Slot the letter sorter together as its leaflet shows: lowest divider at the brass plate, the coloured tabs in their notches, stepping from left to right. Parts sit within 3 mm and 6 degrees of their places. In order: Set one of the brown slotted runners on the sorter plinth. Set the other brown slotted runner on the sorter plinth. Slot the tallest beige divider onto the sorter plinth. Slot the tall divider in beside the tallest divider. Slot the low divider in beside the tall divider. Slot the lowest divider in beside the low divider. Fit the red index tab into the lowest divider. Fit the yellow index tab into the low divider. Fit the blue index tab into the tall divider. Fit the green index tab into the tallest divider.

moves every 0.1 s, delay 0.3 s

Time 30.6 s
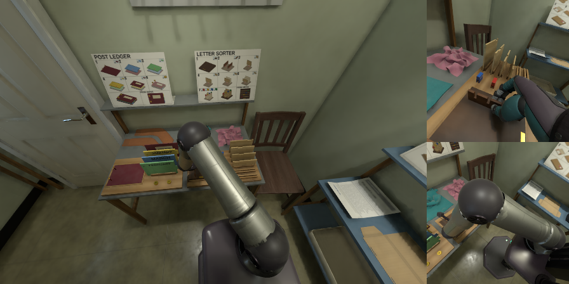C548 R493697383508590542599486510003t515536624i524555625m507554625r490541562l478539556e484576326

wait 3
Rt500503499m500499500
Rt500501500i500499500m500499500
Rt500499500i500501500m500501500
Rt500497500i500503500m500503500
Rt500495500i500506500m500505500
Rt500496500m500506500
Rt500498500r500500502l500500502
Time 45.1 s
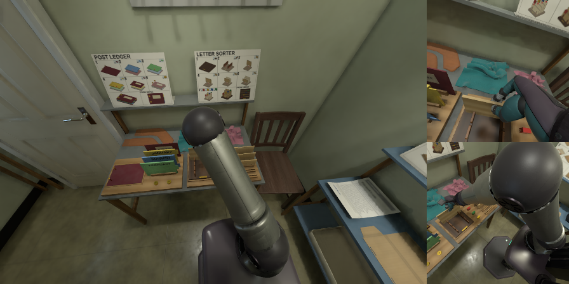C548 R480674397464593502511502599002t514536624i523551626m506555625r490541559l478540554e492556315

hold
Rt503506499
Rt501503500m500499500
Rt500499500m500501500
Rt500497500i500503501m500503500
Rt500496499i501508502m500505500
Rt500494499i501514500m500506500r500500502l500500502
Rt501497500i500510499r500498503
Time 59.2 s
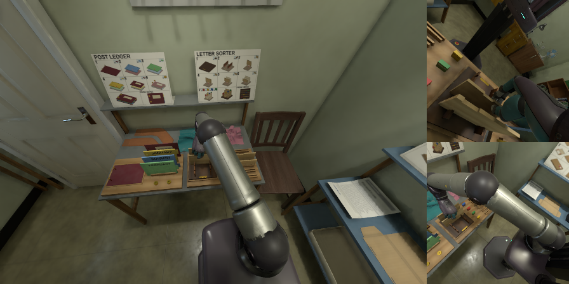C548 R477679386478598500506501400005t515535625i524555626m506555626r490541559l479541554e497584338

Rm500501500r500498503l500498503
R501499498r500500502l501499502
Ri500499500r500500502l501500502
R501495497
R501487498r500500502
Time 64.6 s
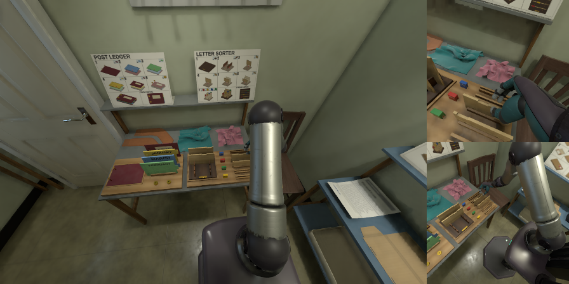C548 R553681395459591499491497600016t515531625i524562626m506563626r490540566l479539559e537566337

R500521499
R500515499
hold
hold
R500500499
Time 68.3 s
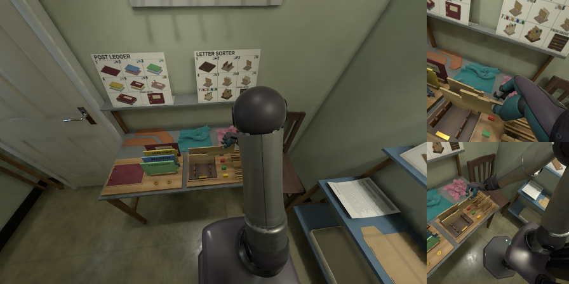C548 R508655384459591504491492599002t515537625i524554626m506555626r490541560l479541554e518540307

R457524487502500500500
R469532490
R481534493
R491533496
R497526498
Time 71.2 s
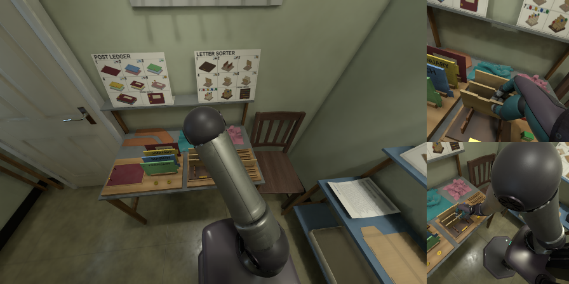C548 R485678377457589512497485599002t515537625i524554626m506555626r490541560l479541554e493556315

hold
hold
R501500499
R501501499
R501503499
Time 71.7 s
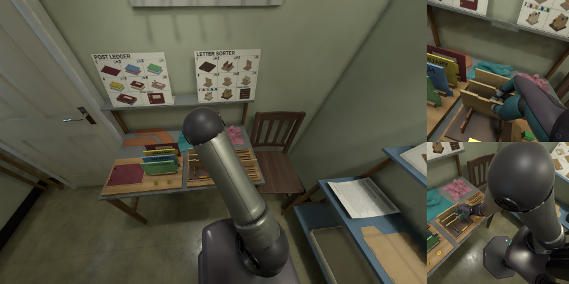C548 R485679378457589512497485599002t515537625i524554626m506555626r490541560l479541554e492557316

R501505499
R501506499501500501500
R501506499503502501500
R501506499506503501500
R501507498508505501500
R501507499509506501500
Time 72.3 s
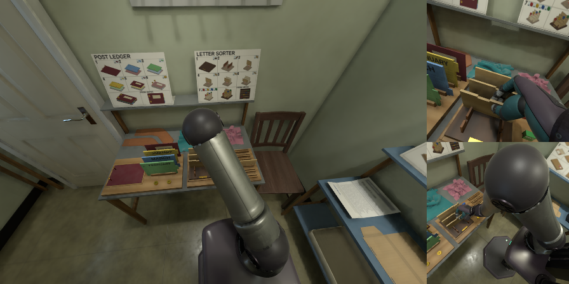C548 R485681377456589512497485599002t515537625i524554626m506555626r490541560l479541554e491560318

R501507499509506501500
R501507499508506501500
R501506499507505501500t501506498m499496498r500501499
hold
hold
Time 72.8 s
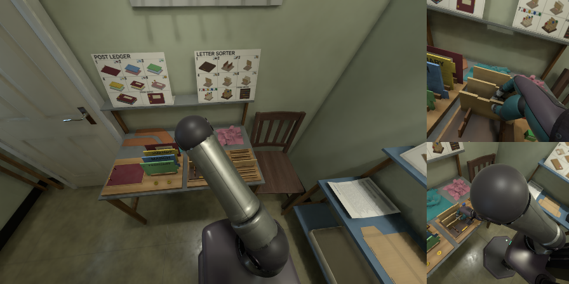C548 R485684378457587525504474597002t515538624i524554626m507555626r490541560l479541554e484567318

hold
hold
Rt501505499m500497498
Rt500502499i500498499m500499499
R501500499t500499500i500501500m500501500
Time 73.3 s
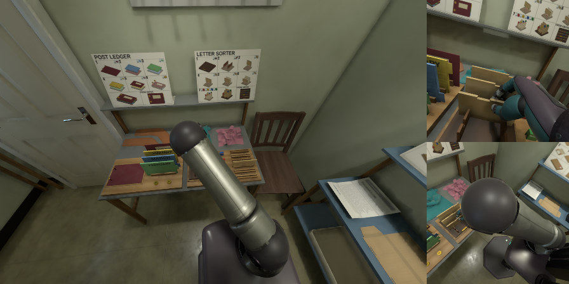C548 R485685378457585531508470595003t515537624i524555626m506556626r490542559l479541554e481569319

Rt500497500i500503500m500503500
Rt500495500i500505500m500505500
Rt500494500i499508500m500506500r500500502l500500502
Rt500497500i500506500m500504500r500500503l500500503
Ri500503500r500500504
R501499499
R501499498r500500502l500500502
R501498497i500499499r500500502
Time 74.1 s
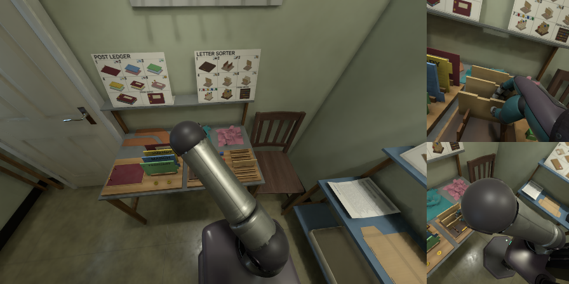C548 R485685378457585531508470595016t515531624i524563626m506562626r490541561l478541556e481569319

R501491497
R501482498r500499501l500499501
R506475500r500499501e510477487
R512472501499499499500e515473487
R528478503497498499500l501499501e525477499
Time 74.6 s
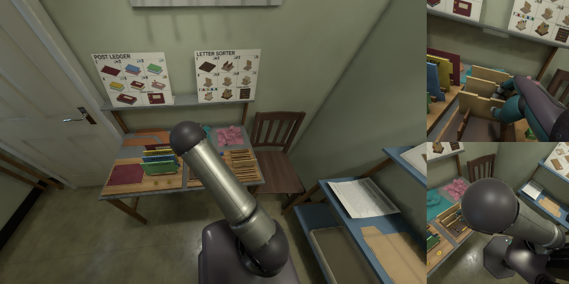C548 R485684377457585531508470595016t515531624i524562625m506563626r490541565l478540558e482567317

R546487505495497499500r500500501e535484514
R560496507493496499500e542492525
R566500508492495499500e544496528
R567501507492495499500e545499527
R567501507492495499500e544501525
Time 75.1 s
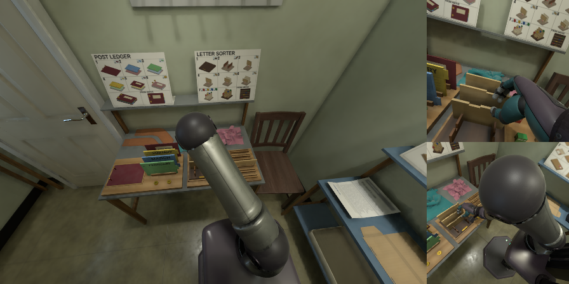C548 R495675379458587527506473596016t515531624i524562625m506563626r490540566l479539560e493559319

R568501507492495498500e542503523
R568501507492495498500e540506522
R568501507492495498500e539509521
R567502507492495499500e537512521
R562507507492496499500
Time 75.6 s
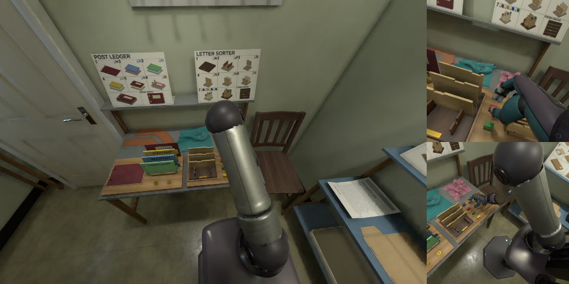C548 R522676381458590514498484599016t515531624i524562625m506563626r490540566l479539560e511560329

R555515506493496499500
R539522504495497499500
R524526502
R511521500
hold
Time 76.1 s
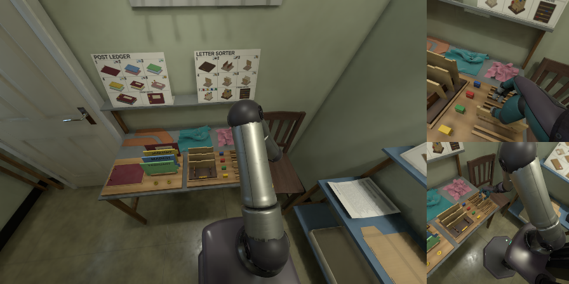C548 R547679384459591501492495600016t515531624i524562625m506563626r490540566l479539560e525567338

hold
hold
R500500499
hold
hold
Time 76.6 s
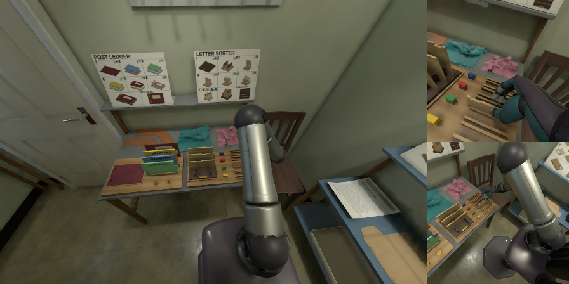C548 R551686384459591500491496600016t515531624i524562625m506563626r490540566l479539560e527572341

hold
hold
R499500499
hold
hold
R500499499
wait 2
R500507499
R500515499
R500522499
R501522499
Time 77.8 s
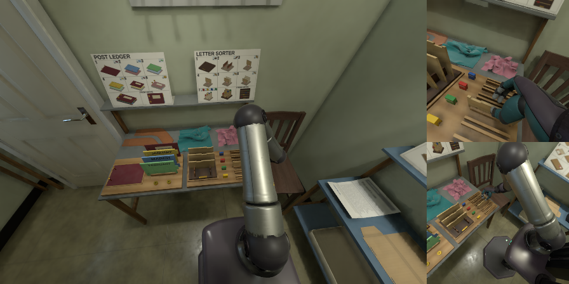C548 R551686384459591500491496600016t515531624i524562625m506563626r490540566l479539560e527572341

R500515499
hold
R500502499
hold
hold
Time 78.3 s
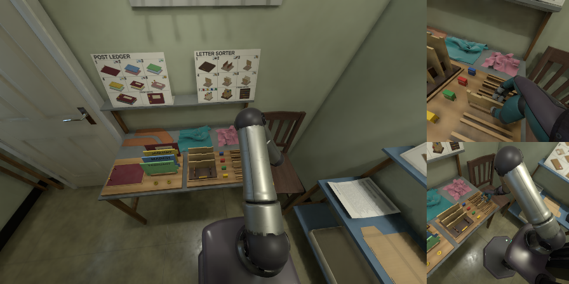C548 R551693384459591499491496600016t515531624i524562625m506563626r490540566l479539560e529577344

hold
Rt500505500i500496500m500494499
hold
Rt500505500i500496500m500495500
Rt500504500i500496500m500496500
Rt500504500i500496500m500496500
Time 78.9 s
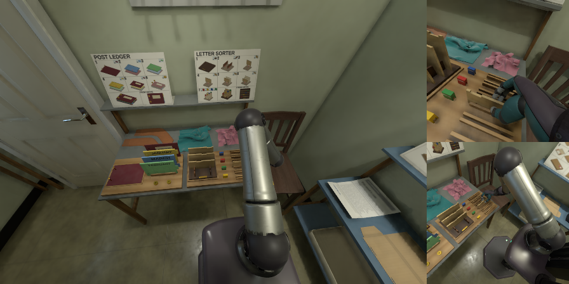C548 R551694384459591500491496600011t515534624i524560625m506560625r490540566l479539560e529578344

Rt500503500i500496500m501500500
Rt500501500i500498500m500499500
Rt501506498i499499499m500498499r500500499l500500499
Rt501507498i499498499m500496499r500500497l500500497
Rt501508498i499497499
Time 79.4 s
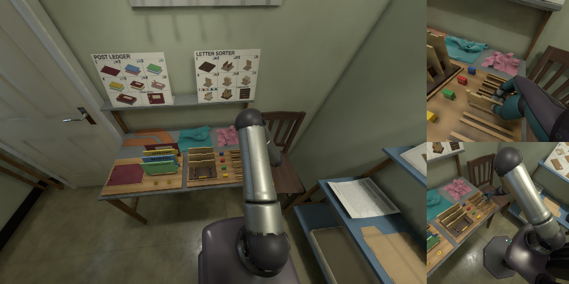C548 R551694384459591500491496600004t515537625i524555626m506556626r490540566l479539560e529578344

R500495500m500496498r500500497l501500497
R500487500499500500500r500500497l501501497e494492496
R500476500m499496498e491484491
R500467499
R500460499r499501498l500501499
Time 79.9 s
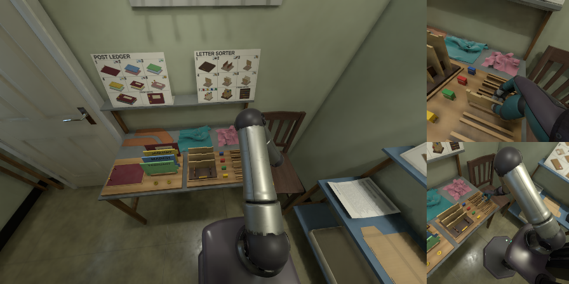C548 R551693384459591499491496600002t515538625i524556626m507555626r490540563l479539556e528577343

R501455499
R497453498
R491452497
R477458493501500500500
R462468489502500500500e475469467
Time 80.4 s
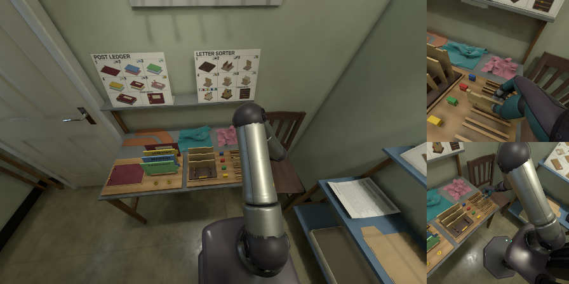C548 R551679384459591499491497600002t515538625i524556626m506555625r490541560l479541554e525565336

R447481485503500500500e470474468
R438493483503500501500e469480470
R434500482503500501500e470484472
R432503482503500501500e470488473
R432504482504500500500e470490473
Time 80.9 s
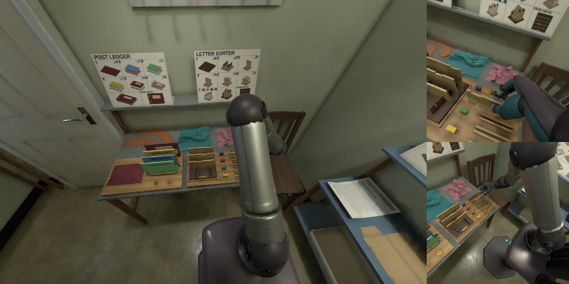C548 R537665381460591501491495599002t515538625i524556626m506555625r490541560l479541554e515552323

R432504481504500500500e469493473
R432504481504500500500e468495473
R433504481504500501500e467498473
R436507482e465503476
R441514483503500501500
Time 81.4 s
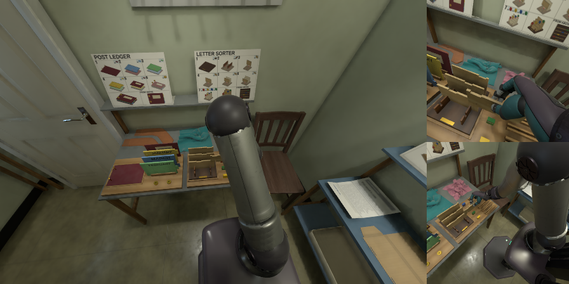C548 R509666375459591506491490599002t515538625i524556626m506555625r490541560l479541554e502548312

R454521487
R471527491502500500500
R486525495
hold
hold
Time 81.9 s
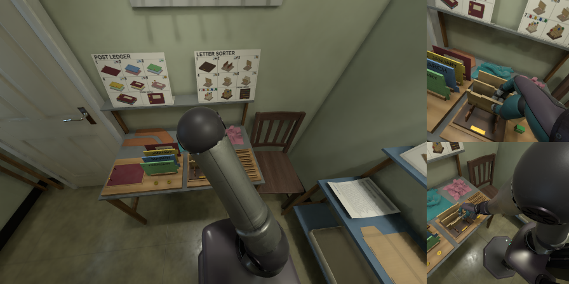C548 R485672369458590510491486599002t515538625i524556626m506555625r490541560l479541554e488553306

R501501499
hold
hold
hold
hold
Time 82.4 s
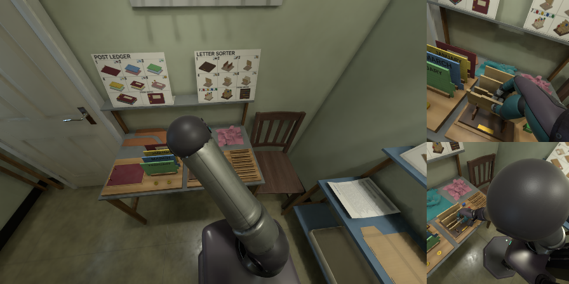C548 R482677368459590510491485598002t515538625i524556626m506555625r490541560l479541554e484557308

hold
R502499499t500506498r500501499l500500499
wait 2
R501500500
R502502500501499501500
R502505499501498502500
R502506499
R501507499
R501507499
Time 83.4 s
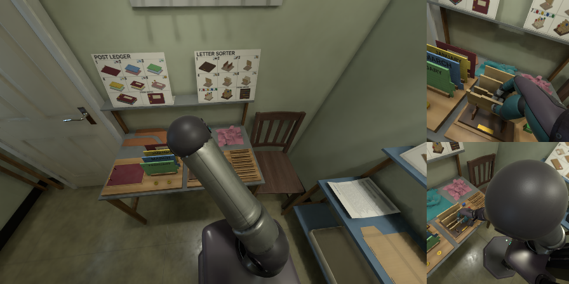C548 R483678368458590510491484598002t515538625i524556626m506555625r490542559l478541553e484558310

R501507499
R501506499
R501506499
R501507499
R501506500
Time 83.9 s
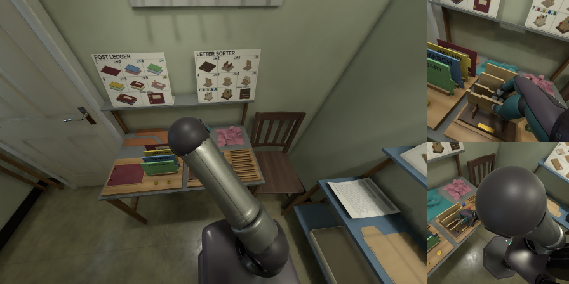C548 R483681368457590510490484598002t515538625i524556626m506555625r490542559l478541553e483561312

R501504500
Re495505500
hold
hold
hold
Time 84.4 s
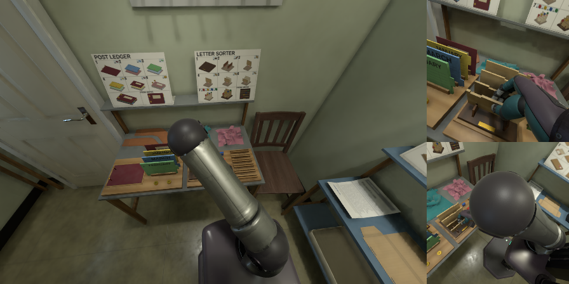C548 R483684368457590510490484598002t515538625i524556626m506555625r490542559l478541553e482564314

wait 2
R501500499500501499500
R501502499
R501504499
R500506499
R500507499503502501500
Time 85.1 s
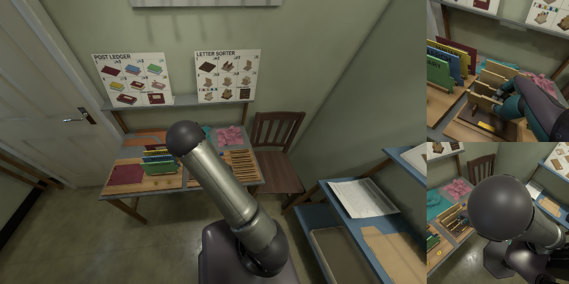C548 R483684368458590510490484598002t515538625i524556626m506555625r490542559l478541553e481564313

R501507499506504502500
R501507498509506502500
R501506499511507502500
R501507499510507502500
R501507499508506502500
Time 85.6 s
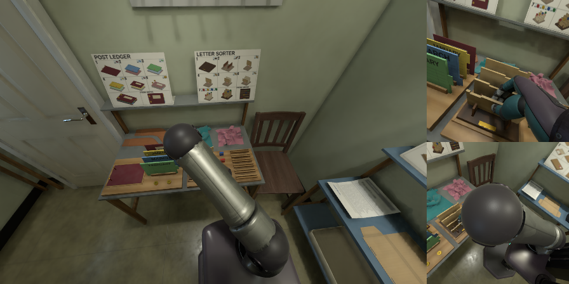C548 R482687369457589517494479598002t515538625i524556626m506555625r490542559l478541553e477570314

R502507499506505501500
hold
hold
hold
hold
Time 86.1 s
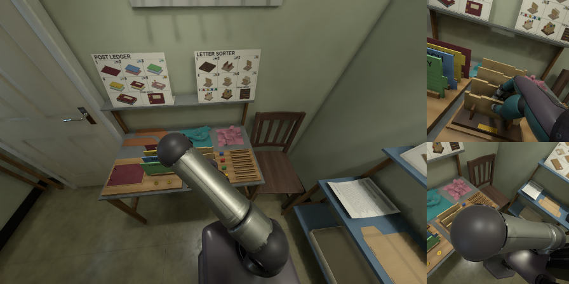C548 R483690369457585530502468595002t515538625i524556626m506555626r490542559l478541553e472577314

Rm500497499
Rt500502499i500498499m500498499
Rt500499500i500501500m500501500
Rt500497500i500503500m500503500
Rt500496500i500505500m500505500
R501499499t500494500i500506500m500506500r500500502l500500502
Ri500504500m500504500r500498503l500499504
Rt500498500i500501500r500498504
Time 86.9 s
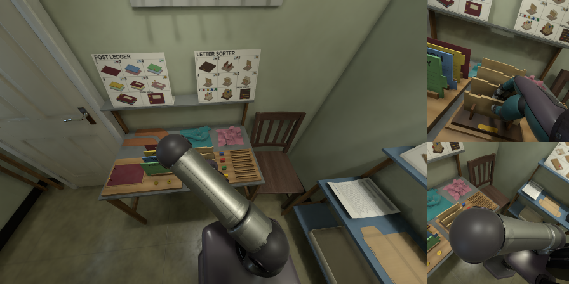C548 R483690369458585530503468595008t515535625i524559626m506559626r490542559l478541553e471578314

Rr500498503l501499504
R501499498r500499503
R501498498r500500502
R501493497r500500502l500500501
R501487498
R501479499r500501501
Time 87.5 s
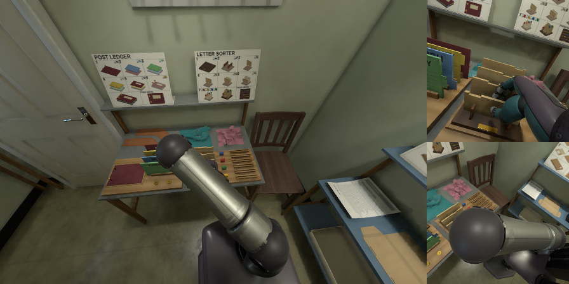C548 R483690369458585530503468595016t515532625i524562626m506563626r490539564l479539559e471577314

R501474500e508474486
R500473500
R501475501
R501481501
hold
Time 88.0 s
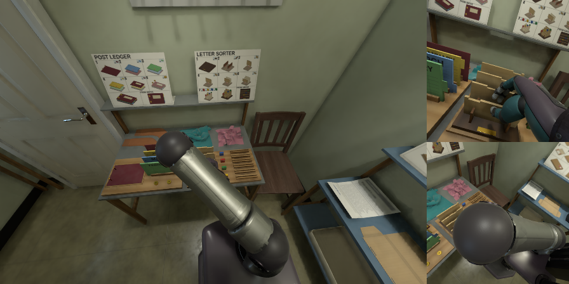C548 R483683369457585530503468595016t515532625i524562626m506563626r490540566l478539559e474569310

R501495500
hold
hold
hold
Ri500501500m500500499
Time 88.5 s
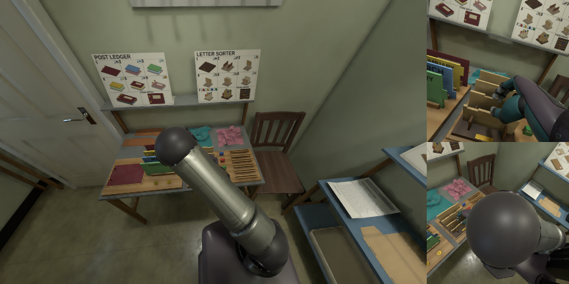C548 R483677369458585530503468595016t515532625i524562626m506563626r490540566l478539559e476564308

Rt500493501i499509502m500495495
Rt500479503i498524503m499483481
Rt500465501i493535500m499481465
Rt500465497i494532496m499488463
Rt501476496i496520495m501496473
Ri498509497m501502486
Ri497505498m501501493
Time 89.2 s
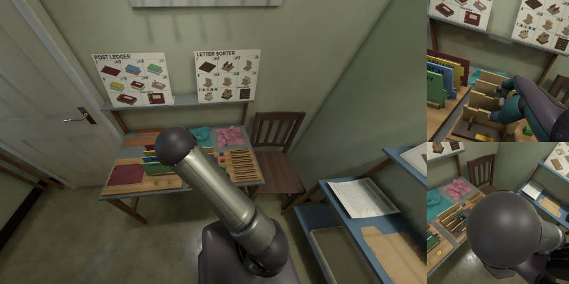C548 R483677369458585530503468595048t515505627i520592628m504544597r490540566l478539559e476564308

Rm500501496
R501498499t500508501i499491501
R503494500t500516501i500488501
R506490502t500515501i500489500
R512490507500500499500t500512500i500494499
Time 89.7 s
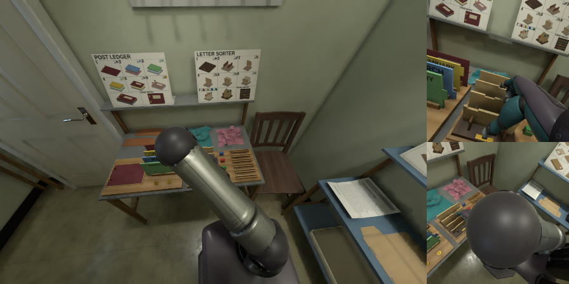C548 R483677369458585530503468595070t515488623i515604624m506544575r490540566l478539559e476564308

R518493512500499499500t500512500i500492499
R524496517499498498500t500513500i500489500
R528498519499498498500t500512500i500489500e514502519
R529499520499498498500t500510500i500488500e514504519
R529499520499498498500t500508500i500488500
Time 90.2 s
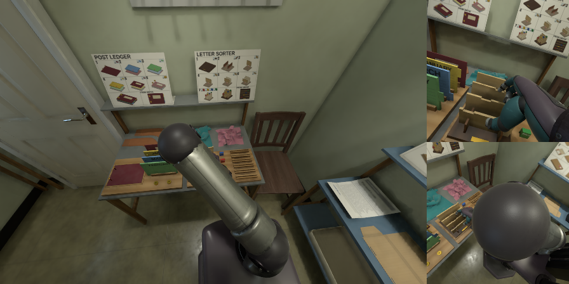C548 R486675372458586530502468595039t515510625i515586625m506544575r490540566l478539559e481562310

R529499520499498498500t500508500i500488500
R530499520500498497500t500501499i500497499m500500499
R530500520500498497500t499500500i500498500
R529501519499498498500t500501500i500497500
R527504519499498498500t500506499i500493499m500500498r500500498l501500498e513510519
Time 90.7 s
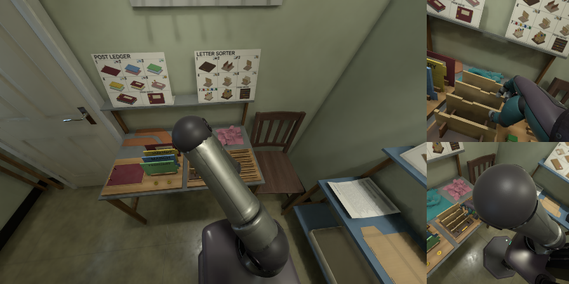C548 R498674380460588527498470595016t515525625i515568626m506544575r490540566l478539559e487563318

R526507518499498498500t500501500i499499500m501500500r500500499l501500500e511513520
R523510516500498498500t500502500i500498500m500500501r500500501e509516520
R521513514500498498500t500499501i500502501l500500501e509517520
R518516511t500502500i500497500r500500501e507519519
R515519509t500501500i500501500e505521518
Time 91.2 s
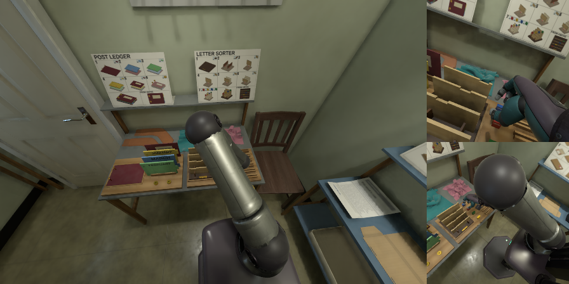C548 R509676388462589525494471595012t515527624i515565625m507544573r490540565l479539559e493567326

R511520507500499499500
R508520505
R506520503
R504520501
R503520501
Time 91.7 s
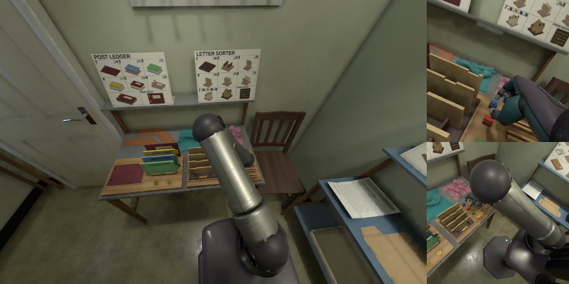C548 R515683393464590524491471595011t515528624i516565625m506544574r490540566l479539559e495575333

R502519500
R501516500
R501512499
hold
hold
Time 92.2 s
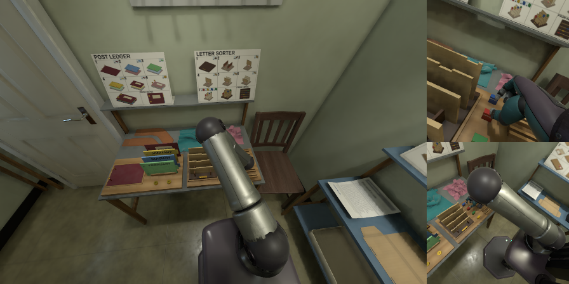C548 R517692393464590524491471595012t515528624i516565625m506544574r490540566l479539559e496582337

hold
R501508499e497509503
R501516499e498516506
R501522499e498521508
R501521500e500521508
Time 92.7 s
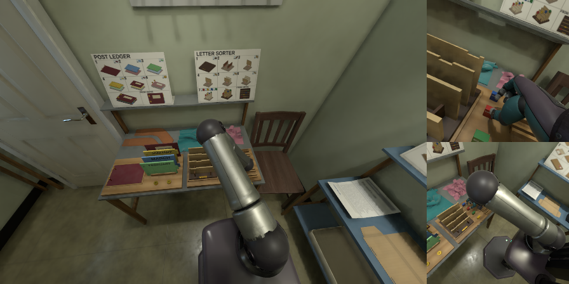C548 R517694393464590524491471595012t515528624i516565625m506544574r490540566l479539559e496584338

R501515499
R501508499500500500500
hold
hold
hold
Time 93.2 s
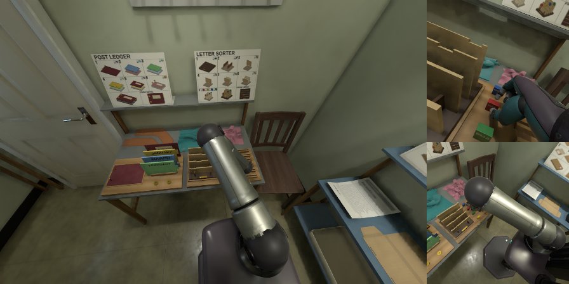C548 R517702393464590524491471595012t515528624i516565625m506544574r490540566l479539559e496592341

Rt500505500i500495500
hold
Rt500505500i500495500
Rt500504500i501494500
Rt500504500
Rt500502499i500497499
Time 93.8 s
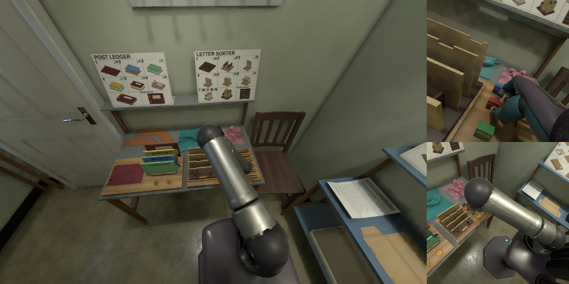C548 R517703393464590524491472595005t515532624i516561626m506544574r490540566l479539559e496592341

Rt500506498i500494497m500500498r500500498l500500499
Rt501507497i501493497m500500497r500500497l500500497
R500498500t501509498i501493498m500500497r500500497l501500497
R500490500499500500500m500500497r500500497
R500481500498501500500m500500497r500500497l501501498
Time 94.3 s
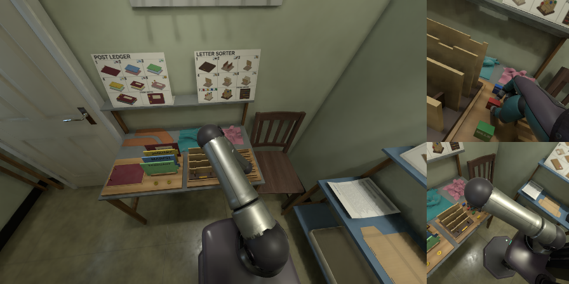C548 R517703393464590523491472595003t515533624i516558625m506544573r490540564l479539558e496592341

R501470500497501500500m500500497r500500497l500500498
R501463499
R501457499m500500497r500501497l500500498e500462481
R501454499e500461478
R499452498e500460475
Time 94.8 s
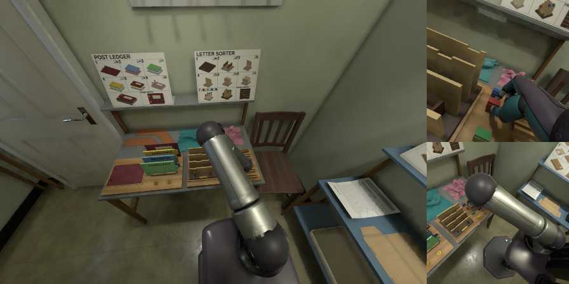C548 R517695393464591521492474596002t515534625i516558626m506544568r490540560l479539555e496583338

R496452496m500500498r499501499l500501499e500458471
R486454491500500499500e495457464
R474459484500500498500e489459457
R459470477500499496500e481465452
R449483471500499496500e474474451
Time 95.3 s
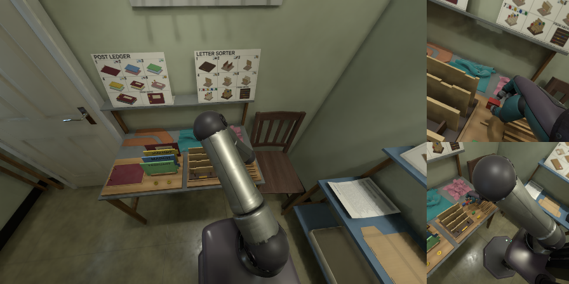C548 R515675392465591521492474596002t515534625i516558626m506545565r490542558l478541553e495566327

R442493467500499495500e469483450
R440499465500500495500e467489449
R439501464500500495500e467493446
R440503464500500495500e467498445
R443508467500500495500
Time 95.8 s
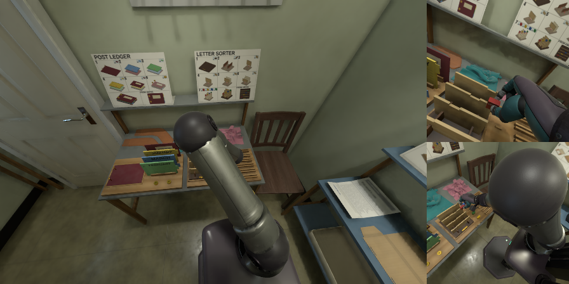C548 R495668382470593521490475596002t515534625i516558626m506544565r490542558l478541553e485556307

R450515470500500496500
R465523479
R481527487
R493521494
hold
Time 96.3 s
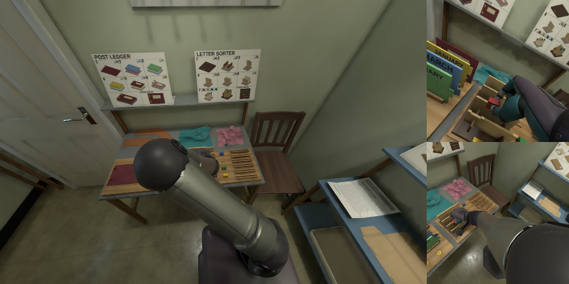C548 R472673370476595521488476596002t515534625i516558626m506544565r490542558l478541553e471558289

R500503499
hold
hold
R501500499
R501501499498500499500
